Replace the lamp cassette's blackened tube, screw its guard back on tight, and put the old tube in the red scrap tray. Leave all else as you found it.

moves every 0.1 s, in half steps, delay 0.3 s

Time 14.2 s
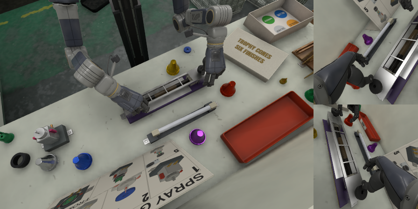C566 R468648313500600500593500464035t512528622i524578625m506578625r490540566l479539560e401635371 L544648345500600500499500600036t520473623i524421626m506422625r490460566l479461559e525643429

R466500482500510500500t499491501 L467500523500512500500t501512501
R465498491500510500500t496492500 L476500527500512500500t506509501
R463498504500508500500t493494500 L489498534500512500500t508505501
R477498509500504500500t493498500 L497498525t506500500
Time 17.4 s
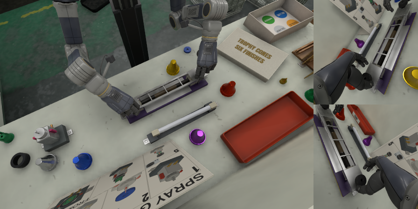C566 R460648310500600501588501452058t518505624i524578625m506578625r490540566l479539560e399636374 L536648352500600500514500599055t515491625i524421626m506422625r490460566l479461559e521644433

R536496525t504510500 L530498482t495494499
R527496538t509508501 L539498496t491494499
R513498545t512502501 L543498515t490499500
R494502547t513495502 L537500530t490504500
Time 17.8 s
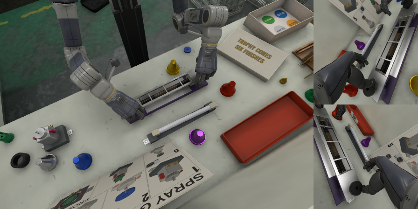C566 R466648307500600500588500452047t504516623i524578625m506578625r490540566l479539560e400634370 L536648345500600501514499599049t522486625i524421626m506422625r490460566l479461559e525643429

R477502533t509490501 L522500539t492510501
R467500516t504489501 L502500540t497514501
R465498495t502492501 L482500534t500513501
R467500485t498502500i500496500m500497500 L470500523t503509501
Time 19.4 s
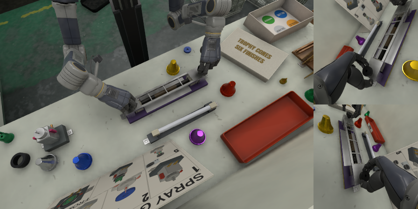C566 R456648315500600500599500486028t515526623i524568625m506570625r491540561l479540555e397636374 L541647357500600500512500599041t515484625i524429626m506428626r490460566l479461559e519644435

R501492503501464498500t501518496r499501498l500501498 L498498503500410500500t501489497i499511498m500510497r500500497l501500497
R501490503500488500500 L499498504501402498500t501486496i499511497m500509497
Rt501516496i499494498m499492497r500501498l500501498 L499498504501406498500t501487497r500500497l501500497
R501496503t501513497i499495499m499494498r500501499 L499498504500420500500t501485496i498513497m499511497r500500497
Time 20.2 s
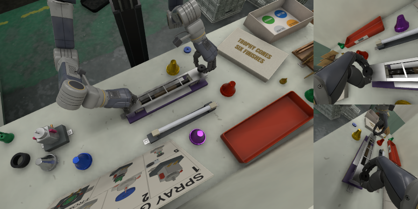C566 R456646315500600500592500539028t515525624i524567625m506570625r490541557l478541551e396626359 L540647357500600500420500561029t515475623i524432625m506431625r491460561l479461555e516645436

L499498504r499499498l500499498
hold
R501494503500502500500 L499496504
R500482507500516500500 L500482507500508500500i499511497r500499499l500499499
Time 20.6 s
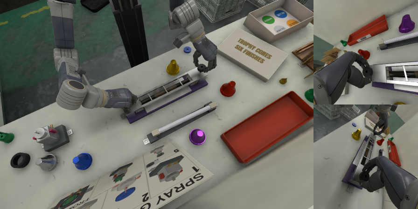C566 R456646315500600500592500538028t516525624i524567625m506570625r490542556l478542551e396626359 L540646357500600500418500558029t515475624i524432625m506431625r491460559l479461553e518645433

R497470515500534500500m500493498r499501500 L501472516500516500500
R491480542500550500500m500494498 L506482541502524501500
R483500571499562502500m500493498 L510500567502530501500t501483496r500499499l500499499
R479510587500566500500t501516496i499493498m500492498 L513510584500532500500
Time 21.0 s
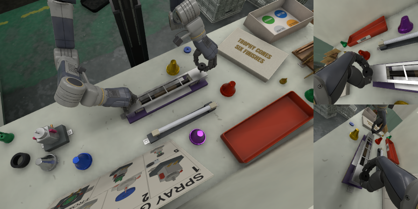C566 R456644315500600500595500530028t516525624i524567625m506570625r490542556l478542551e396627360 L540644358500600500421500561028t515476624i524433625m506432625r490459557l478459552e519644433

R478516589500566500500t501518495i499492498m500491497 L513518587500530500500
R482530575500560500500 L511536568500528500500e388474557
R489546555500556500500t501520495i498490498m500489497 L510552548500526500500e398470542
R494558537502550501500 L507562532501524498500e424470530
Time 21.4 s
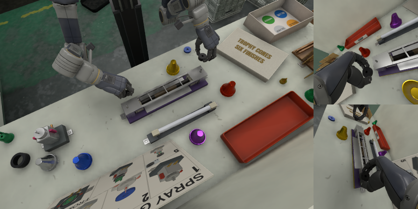C566 R452645333500600500598500478028t515525624i524567625m506570625r490543556l478542551e398641388 L543645374500600500437499578028t514476624i524434625m506432625r490458556l478458551e501643447

R496568519502544501500 L504568515501522498500e448478523
R497566508501530503500e563486589 L501562506500514500500e467484516
R499552504499514502500e541488553 L499548502
R501534503t501510498i499495499m500494499e521492526 L499532502498502499500t501491498i499505499m500505498
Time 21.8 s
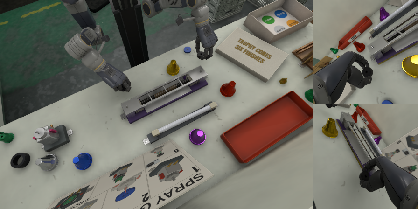C566 R450655341501600500584499446028t515526624i523567626m506570625r490543556l478542551e410645412 L544656382500600501451499587028t514476624i524434625m506432625r490458556l478458550e486638453

R499522502t501500500i501500500m500499500e508496513 L497518501t500499500i500501500m500501500
R499512502t500499500i500502500m500501500e504498505 L499508502t500502500i500498500m500498500
R499504502t500498500i500503500m500503500e502500501 L499504502t500502500i500497500m500497500
Rt500497500i499504500m500504500 Lt500503500i500496500m500496500
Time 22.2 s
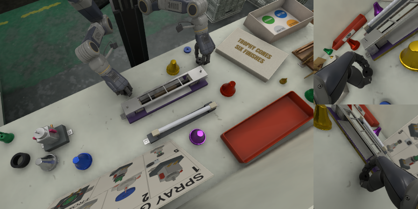C566 R450665341500600500578500438029t515525624i524567626m506570626r490543556l478542551e420642426 L544665382500600500455500589030t514477624i524433625m507432625r490458556l478458550e481636456

Rt500492500i500509500m500508500r500499502l500499501 Lt500507500i500490500m500492500r500501502l500501501
Rt500491500i500510500m500508500r500499504l500500503 Li500491500m500492500r500503503l501502505
Ri500507500m500505500l500499503 Lt501505500r500501506l500502504
Rt500497500r500499507l501498506 Li499497500r500501504l501502504
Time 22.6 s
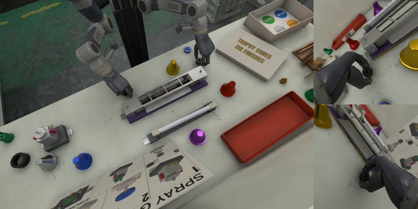C566 R450666341500600500578500438035t515522625i523571626m506574626r490543556l478542551e420642426 L544666382500600500455500589036t514480624i524430625m507428625r490458556l478458550e480636456

Lr500500503l500501504
Rl500500503 Lr500500502
R499488502r500500502l500500502 L499488502r500500502l500499503
R499468502 L499468502r500500502l501500502
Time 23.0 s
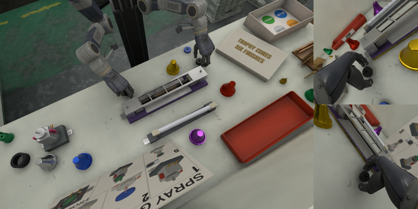C566 R450666341500600500578500438050t515514625i523579626m506580626r490541563l478540557e420642426 L544666382500600500455500589049t515486624i524421625m507421625r490460562l479461556e480636456

R507446500500502500500t500492500i500508500m500507500r500499501l501499502 L501446498r500500502
R523428499500508500500t500489500i500511500m500511500 L503426495r500500502
R544422496500514500500m500510499 L511422481497504498500t500495500i500505500m500505500r500500502
R562428494500520500500 L525436457489508495500t500490500
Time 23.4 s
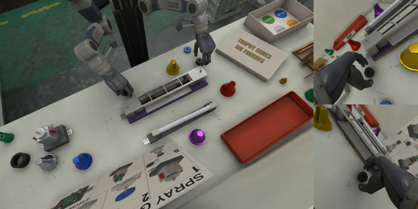C566 R450662341500600500578500438050t515514625i523579626m506580626r490541565l478540559e419642425 L544662382500600500455500589050t515486624i523421625m507421625r490460564l479461559e481636456

R578446493500524500500 L535452434482512495500t500495500i500505500m500505500
R592468490501524498500 L539462425480514494500t500496500i500505500m500505500
R597486489501524498500 L541468426481514492500t500498500i500505500m500505500
R599498490499524497500 L539472432481514492500
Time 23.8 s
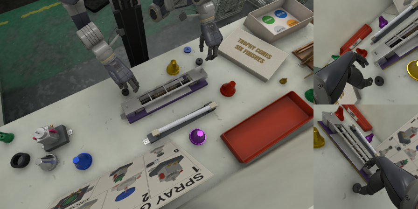C566 R461646340500600499570500429071t515504625i523590626m506591625r490540566l479539560e406645407 L548647375503600494459506591040t515480624i523425625m507425625r490460566l479461559e495642449

R599504493499524497500 L533476445485512494500t500501500i500501500m499500500
R599506493499524497500 L524482461488508497500t500495499i500503499m500502499r500500499
R585518493498520499500 L514488476489504498500t500498500i500501500m500501500r499500500
R558538496498514499500e531488483 L504494491t500495499i500503499m500503499r500500499
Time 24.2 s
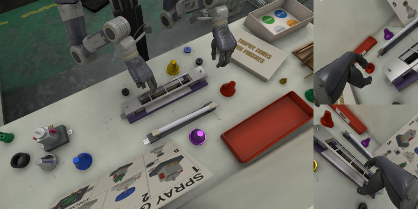C566 R482644337500600500557500418072t515503625i523590626m506591625r490540566l479539560e405640379 L557640358507598481469521593032t515478624i523430625m506430625r490460566l479461559e510645439

R530544499499508497500e508500503 L497498501498500499500t501489498i499506499m500506499r500500498l500500498
R509538501 L495498504t500499500i500501500m500501500r500499500l500499500
R498524503 L496498502t500503501i500497501m500497501r500500501l500500501
R496510502 Li501495501
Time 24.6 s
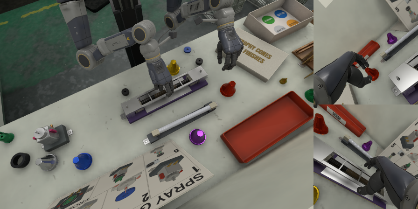C566 R498650336500600499545499411072t515503625i523590626m506591625r490540566l479539560e416634368 L561638353507597475472526593027t515474623i523433625m506432625r490460566l479461559e515645436

Lr500500501
hold
hold
hold
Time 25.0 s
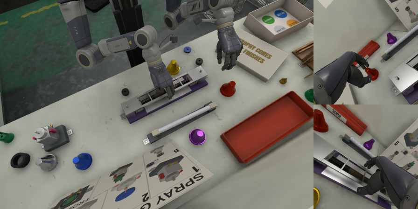C566 R499654336501600499545499411072t515503625i523590626m506591625r490540566l479539560e416636371 L560638353508597475472526593029t515475624i524431625m506431625r490460566l479461560e515645436

R496500502
Rt500504500i500498500m500496500
R497502501i500497500m500495500
R498504499t500504500m500495500
Rt500504500i500497500m500495500
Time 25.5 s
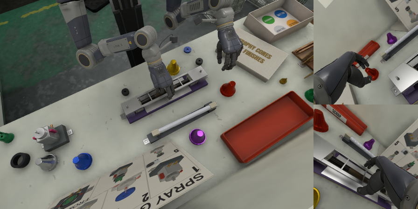C566 R499654336501600499545499411072t515503625i523590626m506591625r490540566l479539560e415636371 L560638353508597475472526593030t515475624i524431625m506430625r490460566l479461560e515645436

R497500501t500504500i500497500m500495500
Rt500504500m500495500
Rt500504500i500497500m499500500
Rt500499500i500497500m500501500
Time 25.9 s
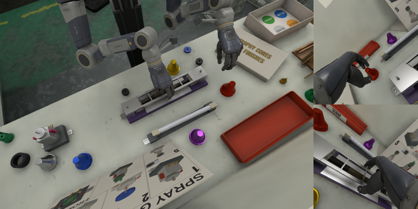C566 R499655335501600499545499411061t515509625i523586626m506584625r490540566l479539560e415636371 L560638353507597475472526593030t515475624i524431625m506430625r490460566l479461560e515645436

Ri500496500
Rt500502500i500501500m500498500
Rt500508500i500498500m500496500r500501499l500500499
Rt501514499i500495499m500493499r500500497l501500497
R499496502t501515499m500493499
R499490502t501515498i500493499m500491498r500500497
R499484502r500500497l501500497
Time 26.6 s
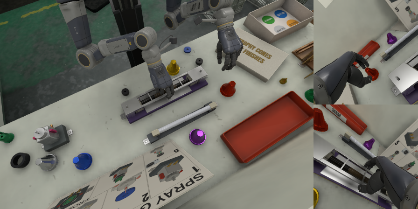C566 R499655336501600499545499411058t515511625i523584626m506583625r490540565l479539559e415636371 L560638353507597475472526593030t515475624i524431625m506430625r490460566l479461560e515645436

R499476502
R499472502i499493500r500500497
R497468501r500501497l500500498
R497470501
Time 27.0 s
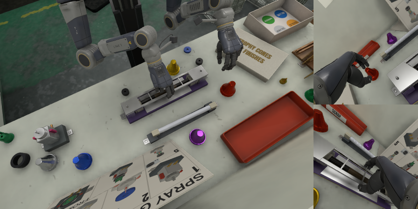C566 R499653336500600499545499411056t515512624i524583625m507583625r490540561l479539555e416635370 L560638353507597475472526593030t515475624i524431625m506430625r490460566l479461560e515645436

R499472502
R499476502r500501498l500501498
R499482502
R498488503
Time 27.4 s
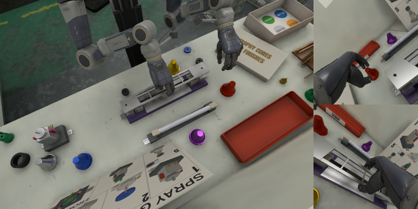C566 R499647335501600499545499411056t515512624i523583626m506583625r490541559l479539553e417634367 L560638353508597475472526593030t515475624i524431625m506430625r490460566l479461560e515645436

Rr500501499l500501499
hold
hold
R482488498495500497500r499501499l500501500
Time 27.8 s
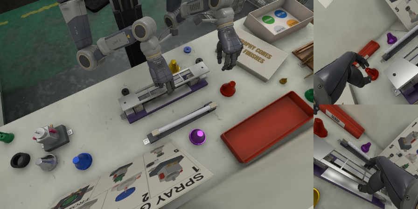C566 R499645336501600499545499411056t515512624i523583626m506583625r490541557l479540552e418633366 L560638353507597475472526593030t515475624i524431625m506430625r490460566l479461560e515645436

R464478492491500496500 L494498501
R446470487487500494500e459514521 L476498500500498500500
R433464485484500491500e451518532 L452498499498496499500
R422460483480500491500e449524550 L429500495497496498500
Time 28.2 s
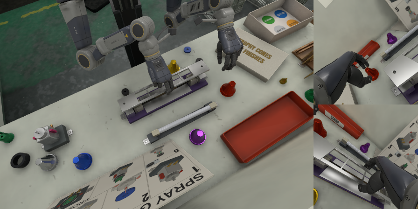C566 R497643335502600497545496411056t516512624i523583626m506583625r490542556l478541551e417633367 L560638353507597475472526593030t515475624i524431625m506430625r490460566l479461560e515645436

R416458481478500490500e452528566 L411500492497494498500
R412462481478500490500e459530591 L405500493497492498500
R410470479478500490500e481532620 L405500493496492499500
R409482477478500490500 L405500490496494499500
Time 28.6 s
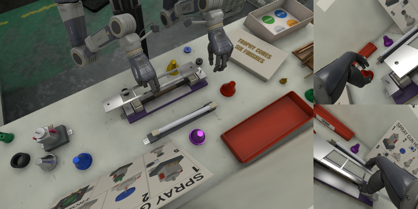C566 R482636330508598484544482412056t516512624i523583626m506582625r490543556l478542551e407638375 L549638352509596474470527591030t515475624i524431625m506430625r490460566l479461560e509645440

R409490477478500490500 L406502492497494498500
R408494475478500490500t499516498 L406502492497492498500
R405498476476502489500 L406502492497492501500
R405500476475502490500 L407502490497492501500
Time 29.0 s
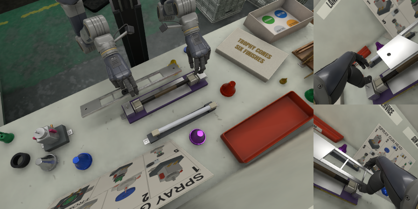C566 R463631324517593469542465417056t516511624i523582626m506582625r490543556l478542551e404644401 L528639349511595472466530589030t515475624i524431625m506430625r490460566l479461560e504644448

R405500476477500491500 L409504491496492499500
R407500477477500491500 L417516489492494497500
R409500477478500490500 L431528487487494494500
R420498482480500491500 L459536489478496490500
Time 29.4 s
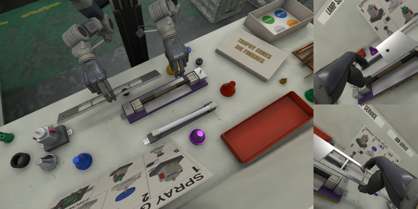C566 R440631317525584452538446425056t514511624i523582626m506582625r489543556l478542551e422641426 L505639347514594470460533586030t515475624i524431625m506430625r490460566l479461560e512644444

R433496485483500493500t502516498 L482538490469498486500e459488581
R448496491487500494500 L497546493467500485500e455482590
R465496495492500494500 L505550493467500485500
R482496498494500498500 L507552490469502486500
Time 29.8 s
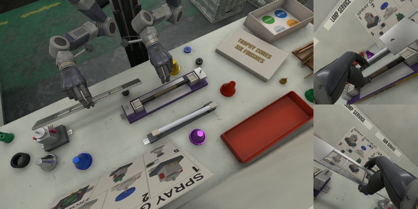C566 R424631312530575441534434433056t514511624i523582626m506582625r489543556l478542551e424642424 L496645343521589460460546580030t515475624i524431625m506430625r490460566l479461560e512644445

L509546487475502487500
R503498502500500500500 L509534487485500494500
L509520487
L507508493
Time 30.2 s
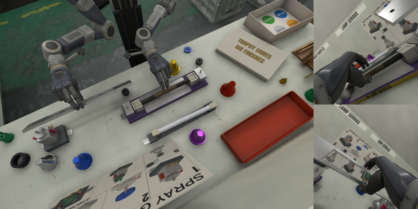C566 R417631310532571437532429437056t515511624i523582626m506582625r489543556l478542551e423643420 L496656340530574440467567567030t515475624i524431625m506430625r490460566l479461560e506641460

L504500501498500499500
L501500503
L501500503
hold
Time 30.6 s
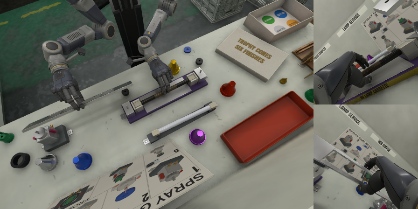C566 R418631310532571437532429437056t515511624i523582626m506582625r489543556l478542551e423643421 L498660337531571437468570563030t515475624i524431625m506430625r490460566l479461560e507641458

hold
hold
R501496503
hold
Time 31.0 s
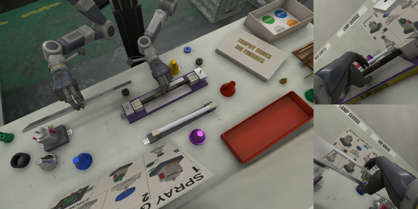C566 R418631310532571437532429437056t515511624i523582626m506582625r489543556l478542551e423643421 L498660337532571437469571563030t515475624i524431625m506430625r490460566l479461560e507641459

R502496504 L502498504
hold
hold
hold
L501502498t500495500i500505500m500505500
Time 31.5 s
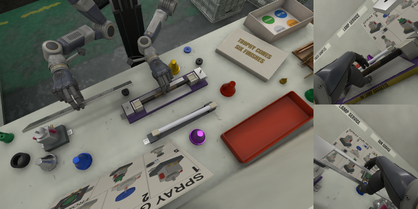C566 R418631310532571437532429437056t515511624i523582626m506582625r489543556l478542551e423643421 L498660337532571437469571563030t515475624i524431625m506430625r490460566l479461560e507641459

L501504496
L502502497i500505500m500505500
Lt500496500i500505500m500505500
Li500505500m500505500
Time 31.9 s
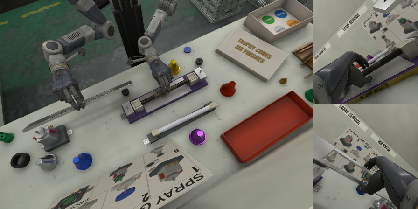C566 R418631310532571437532429437056t515511624i523582626m506582625r489543556l478542551e423643421 L498660337532571437469571563026t515473624i524433625m506432625r490460566l479461560e507641459

Lt500497500i500505500m500505500
Lt500499499i499502499m500502499
Lt500492497i499505498m500504497r500500498l500500498
L499494504t501485495i498507497m500507496r500500497l501500497
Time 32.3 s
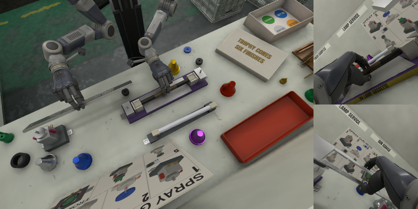C566 R418631310532571437532429437056t515511624i523582626m506582625r489543556l478542551e423643421 L498660336532571437469571563018t515470624i524437626m506437626r490460566l479461560e507642458

L499486504t501484495i499508497
L499474504500500500500i499508497m499508497r500500497l501499497
L499460504r500500497
Rt500516498i500495499m500493499 L499438504502500501500t501483495m499506498l500500498
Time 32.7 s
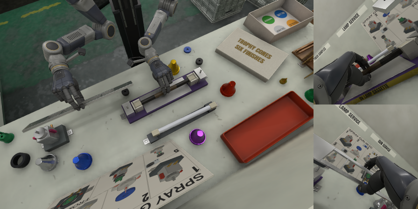C566 R418631310532571437532429437056t515511624i523582626m506582625r489543556l478542551e423643421 L498660336532571437469570564016t515469624i524439625m507438625r490460564l479461557e507642458

R499496504 L504424501505500503500m500504498r500500497l500500498
L528428490508500506500
L556442475511500505500i499507498r500499497l500499498
L578468464514498505500
